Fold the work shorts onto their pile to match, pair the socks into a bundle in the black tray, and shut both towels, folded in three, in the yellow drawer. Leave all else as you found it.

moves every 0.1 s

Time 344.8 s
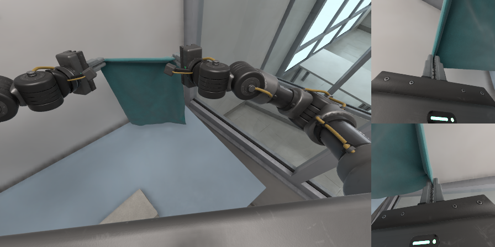C556 R493592375454529584497405531004e591599321 L433592369529529591503595469004e356579273 E494556

hold
hold
hold
hold
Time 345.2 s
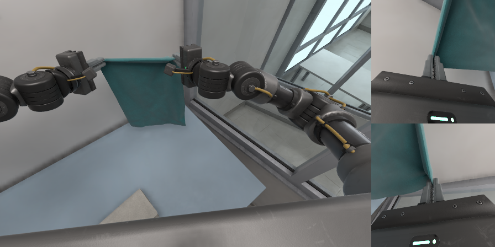C556 R493592375454529584497405531004e591599321 L433592369529529591503595469004e356579273 E494556

hold
hold
hold
hold
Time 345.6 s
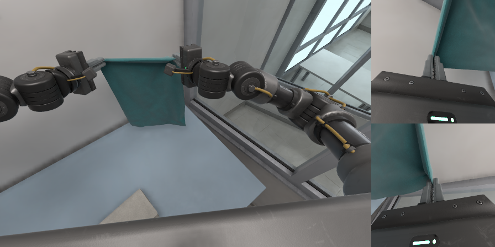C556 R493592375454529584497405531004e591599321 L433592369529529591503595469004e356579273 E494556

hold
hold
hold
hold
hold
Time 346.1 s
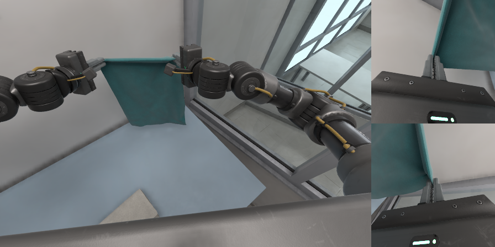C556 R493592375454529584497405531004e591599321 L433592369529529591503595469004e356579273 E494556

B494500500
B480500500
B464500500
B454500500
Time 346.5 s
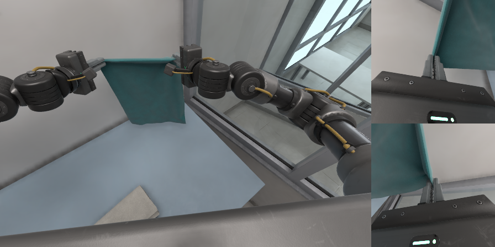C557 R493593374454530584497405532004e592599317 L433593369529530591503595468004e356579270 E494556

B453500500
B459500501
B473500501
hold
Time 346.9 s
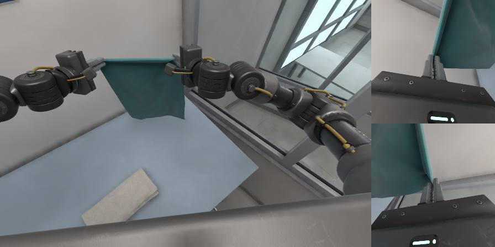C556 R493591376454528584497405530004e591599325 L433590370528528592503595470004e355579277 E494556

hold
hold
hold
hold
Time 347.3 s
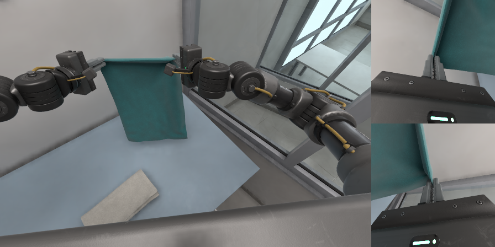C557 R493593374454529584497405531004e592599319 L433592369529530591503595468004e356579271 E494556

hold
hold
hold
hold
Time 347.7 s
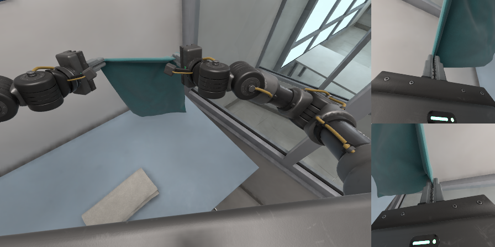C556 R493592375454528584497405531004e591599322 L433591370528529591503595469004e356579274 E494556

hold
R501498497
hold
L500499499500500500500
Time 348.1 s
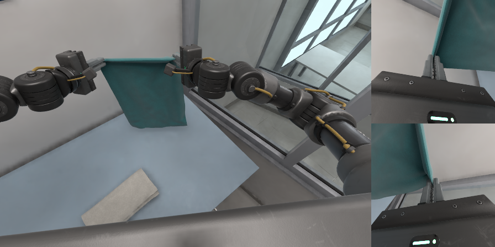C556 R493592375454529584497405531004e591599321 L433591369529529591503595469004e356579274 E494556

R500500501
hold
R503500503 L503500502
R510499505 L509499505
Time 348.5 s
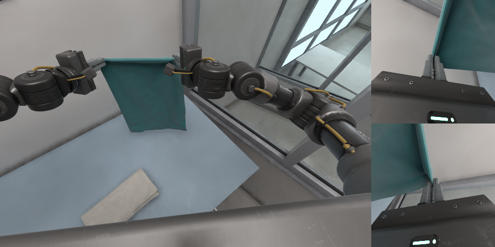C556 R493592375454529584497405531004e592599321 L433592369529530591503595468004e356579273 E494556

R515499509500499500500 L514499508500499500500
R518499512 L517500511
R519500513500499500500 L517501511500499500500
R518501512500499500500 L516501511
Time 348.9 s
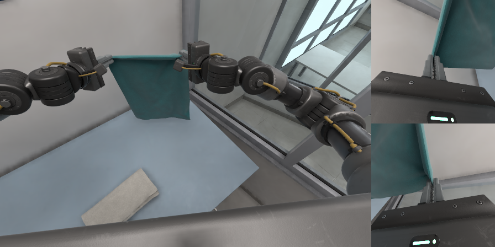C556 R499592380453529583496405531004e597598320 L440592374528530591503595468004e361581280 E494556

R517500511500498500500 L516500510500498500500
R518500510 L517500509
R519500511500498501500 L519500508
R521501512 L519500508
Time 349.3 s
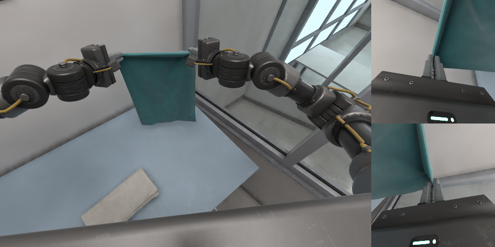C556 R507592384451529582496405531004e604596318 L447592378527530592504595468004e368583288 E494556

R521501512500498500500 L519501508500499500500
R521501511500497500500 L520502508
R521501511499497500500 L522503506500499499500
R522503509499496501500 L523503503500499499500e519503515
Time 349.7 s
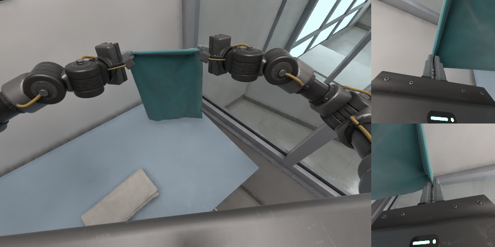C556 R514593388448529580495405532004e611594315 L454593381526530592504595468004e374586294 E494556

R522505506499495501500 L523505499499499499500e517504513
R520507501498494501500 L522507493499499499500
R516510494497494501500 L519511486498499499500
R513513489497494501500 L515514482498500498500
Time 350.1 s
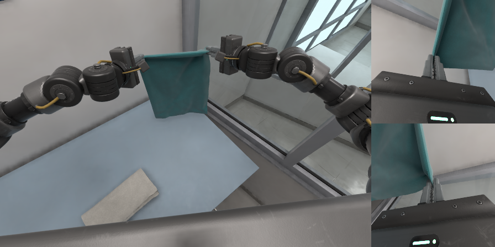C556 R522596390442531575494406534004e618592310 L464596378526531591507594466004e380589297 E494556

R512516484497494500500 L513515479497501498500
R512517482496494500500 L512516478496502498500
R512516479495495500500 L512516476496502498500
R511515476494496500500 L512516475495502497500
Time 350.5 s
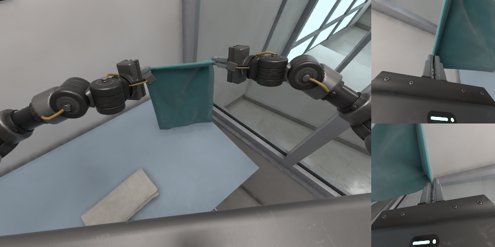C556 R527602384437534569492408538004e626592304 L469602371528535590508592462004e382593296 E494556

R509514472494497500500 L511515473494502497500e501503499
R507514471493498500500 L509513472494502497500e500497502
R506514470492498499500 L507514470493502497500e502493505
R507514469492498499500 L507515469492502498500
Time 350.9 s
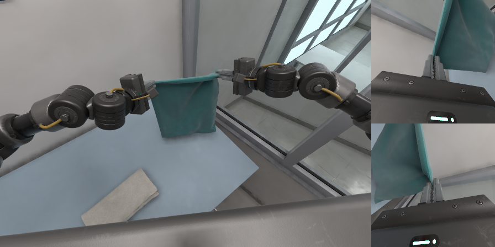C556 R531608372434541563490412547004e632591299 L473608358533541585511588454004e382594296 E494556

R507514469491497499500 L507515470491502497500
R507516469491497499500 L506517471491502497500
R507517470490497499500e512491490 L506520471491502497500
R506520471490497500500e512494488 L506522472491503496500
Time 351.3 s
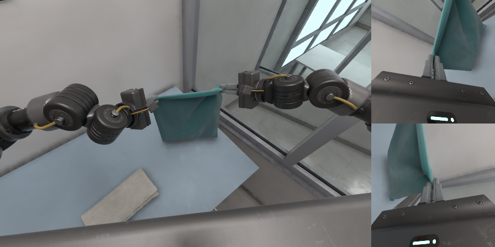C556 R533615359433549555487419557004e637588294 L476614346537549579513582444004e384589300 E494556

R506521473490496501500e511496487 L505523473491504495500
R505524473491496501500 L505524473491504495500
R505523474491496501500 L505524474492504495500
R506525475491497501500 L506524475492503495500
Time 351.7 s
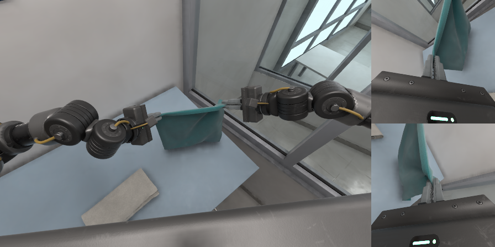C556 R536624348429555545485427566004e641588288 L479624335545555571515573433004e382598293 E494556

R506524476491498500500 L505524476493502496500
R506524476491499499500 L506523475493501497500
R506524476492499499500 L505524475492501498500
R505523476492499499500 L505523477492500498500
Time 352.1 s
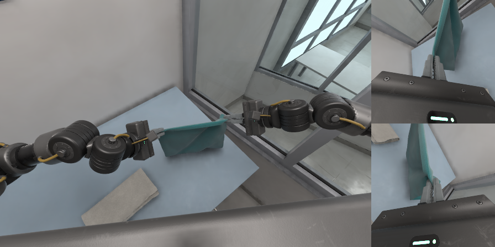C556 R538633340429559537484434573004e643589284 L481633327548559565517566427004e381608284 E494556

R505523477492500498500 L505524477492500498500
R505523478492500498500 L505523478493500498500
R505522478493500498500 L504523478493500499500
R505522479493500499500 L504522479493500499500
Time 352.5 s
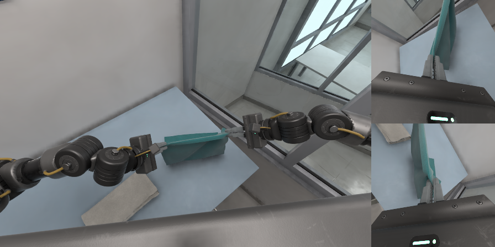C556 R540643329430565530482444581004e644590280 L483643316550565557518557420004e382615277 E494556

R505521480494500499500 L505521480493500498500
R505521480494500498500 L505522480494500498500
R505520481494500498500 L504521481494500499500
R504520481494500499500 L503519481494500499500
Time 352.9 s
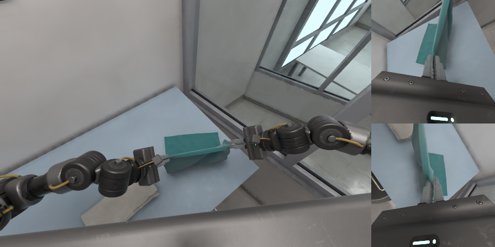C556 R542652321432569524481451585004e645592277 L485652308551569551519549415004e383622267 E494556

R504520481493500499500 L504519481494500499500
R504519482494500498500 L504520482494500499500
R504518484494500498500 L504518483495500498500
R504518484494500499500 L503518483495500498500
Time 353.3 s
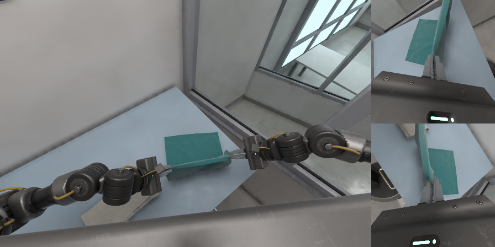C556 R544660314433572519480459589004e645594275 L487660301553572545520541411004e384627259 E494556

R504517483494500499500 L503517484495500499500
R504517484495500499500 L503517485495500499500
R504517485495500499500 L503517485495500499500
R503516486495500499500 L503517485495500499500
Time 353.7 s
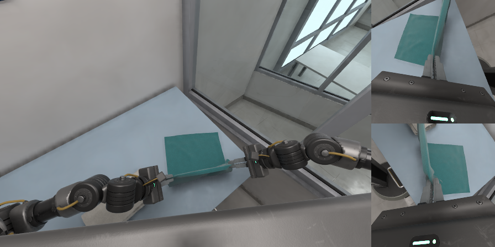C556 R545667308434574513480466592004e645596272 L488667295554574540521535409004e385630252 E494556

R503515485495500499500 L503516485495500499500
R503516485495500498500 L503516485495500499500
R504516486495500498500 L503516485495500499500
R504516486495500499500 L503516486495500499500
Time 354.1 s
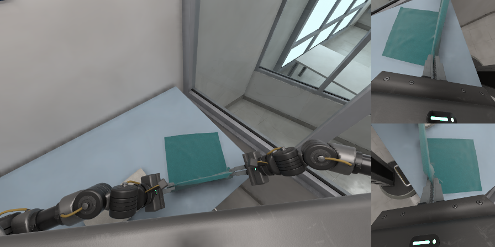C556 R546674302435576508479472594004e644598271 L489673289555576535521528406004e386632247 E494556

R503512489e499501500 L503512489496500499500
R501507494498500500500e499500502 L502506494
L500502498
hold
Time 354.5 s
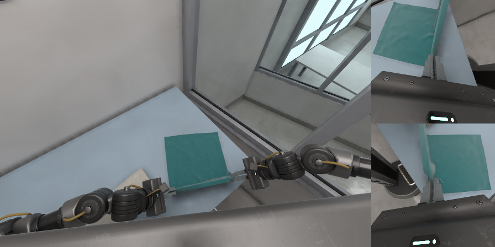C556 R547677299435576505479475595004e644598271 L490677286556576532521525405004e386633245 E494556

hold
hold
hold
R501503498498501498500 L500503501497501500500
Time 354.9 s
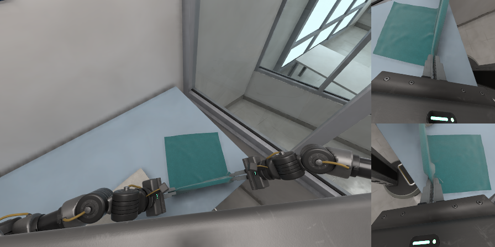C556 R547677299435576505479476595004e644598271 L490677286556576532521525405004e386633245 E494556

R502506496496503497500 L500507502495503500500e499493525
R502508495495505497500 L499509504494504501500
R502509496494505497500 L498510505493504501500
R502511498493504496500 L498511506492504501500
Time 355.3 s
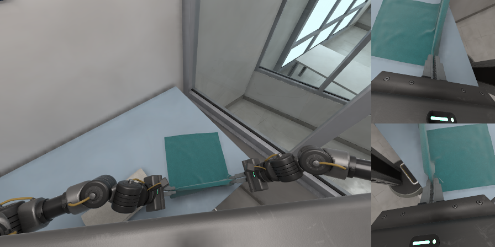C556 R548680297439579504484482597004e643600271 L490680287557579524517518403004e386630254 E494556

R502512500492503496500 L498512507491503501500
R501513504492502496500 L498513510490502502500
R499513508492501496500 L497514512490501502500
R499513512492501496500 L497514514491501501500
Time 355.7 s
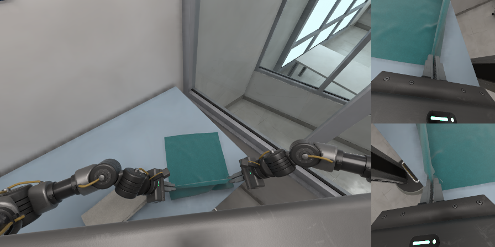C556 R548686299443582496486495599004e639603276 L489686292556582511514504401004e389628264 E494556

R499513515492501496500 L497513515491500501500
R499513516492501497500 L498512516491500501500
R498512517492500497500 L498512516492501501500
R499513518492500496500 L498513516492501502500
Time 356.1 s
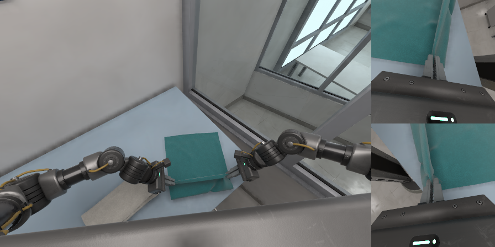C556 R547691306447584487487507599004e632607283 L488691298555583501513493401004e392626272 E494556

R498513518492500496500 L498514516491500502500
R498514516492500496500 L497514516491500502500
R498514515492499496500 L497514515492501502500
R499513514492499495500 L498513515492501502500
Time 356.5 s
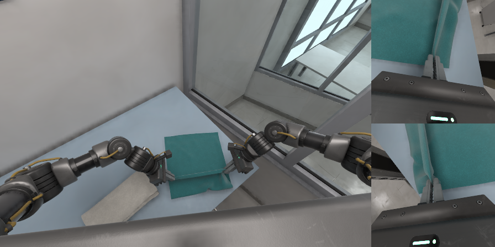C556 R546697312451584477487518597004e623610292 L487697304553584490512481403004e398625279 E494556

R499512514493499495500 L498512514492501503500
R499511513494499496500 L498511513493501503500
R498511512494499496500 L498511512494501502500
R499510511495500496500 L498511511494500502500
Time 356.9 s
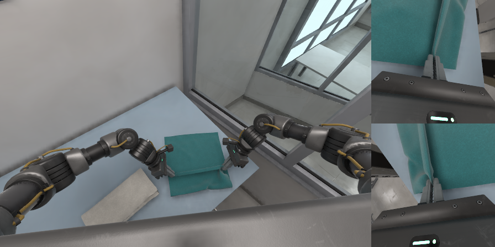C556 R546702317456585469487528595004e613611300 L487702310550584482512472405004e406623286 E494556

R498509511495500496500 L498510511494500502500
R499509510496499496500 L498509510495501502500
R499508510496499497500 L498508509496501502500
R500506506 L498505506497501502500
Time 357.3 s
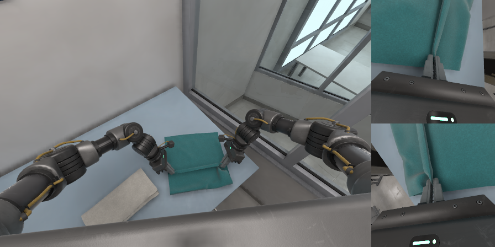C556 R545705321460584464488534593004e604612306 L486705314548584476512466407004e413622291 E494556

R500502503
hold
hold
hold
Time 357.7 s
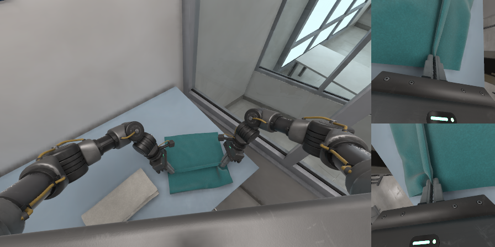C556 R545705322460585464488534593004e603612307 L486705314548584475512466407004e415621292 E494556

hold
R500499502500498494526 L500499503500500500526
R500497504501496490500 L500497504
R499497504501497492500 L500497504
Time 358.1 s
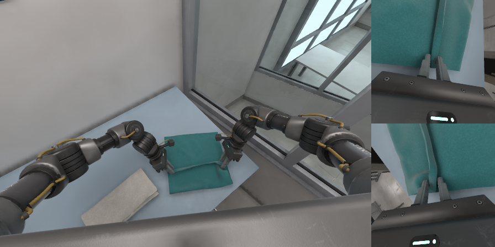C556 R545705323469588464488534593030e600611309 L486705315547584475512466407022e415621293 E494556

hold
R500500499500500499500
R500499501 L501499501
R499498507501500502500 L499498507501501502500
